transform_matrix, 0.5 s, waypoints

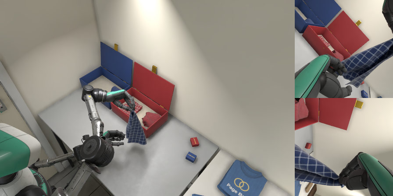R 609 -61 363, 8 -93 -37, 100 9 0, 0, tips 13 41 125, 17 52 126, 4 48 126, -12 47 122, -27 49 109. L 529 -52 179, 64 -75 -18, -74 -66 11, 36, tips 15 -21 124, 21 -72 126, 4 -73 125, -13 -73 122, -28 -75 109. Base. Camera 136 -615 1205, 50 47 -73, 68 -73 -1
right matrix: -0.029 0.996 0.083 0.609 0.368 0.088 -0.926 -0.061 -0.930 0.004 -0.369 0.363; gripper: 0.000; thumb: 0.013 0.041 0.125; index: 0.017 0.052 0.126; middle: 0.004 0.048 0.126; ring: -0.012 0.047 0.122; little: -0.027 0.049 0.109
left matrix: 0.205 -0.743 0.637 0.529 -0.061 -0.659 -0.749 -0.052 0.977 0.114 -0.181 0.179; gripper: 0.036; thumb: 0.015 -0.021 0.124; index: 0.021 -0.072 0.126; middle: 0.004 -0.073 0.125; ring: -0.013 -0.073 0.122; little: -0.028 -0.075 0.109
base: 0.000 0.000 0.000

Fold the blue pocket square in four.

right matrix: -0.028 0.996 0.083 0.609 0.367 0.087 -0.926 -0.061 -0.930 0.004 -0.368 0.363; thumb: 0.018 0.066 0.114; index: 0.020 0.036 0.120; middle: 0.005 0.041 0.122; ring: -0.012 0.048 0.122
left matrix: 0.205 -0.743 0.637 0.529 -0.061 -0.659 -0.749 -0.054 0.977 0.114 -0.181 0.179; gripper: 0.027; thumb: 0.015 -0.026 0.124; index: 0.021 -0.068 0.125; middle: 0.004 -0.070 0.125; ring: -0.013 -0.068 0.122; little: -0.028 -0.070 0.109
base: 0.000 0.000 -0.001
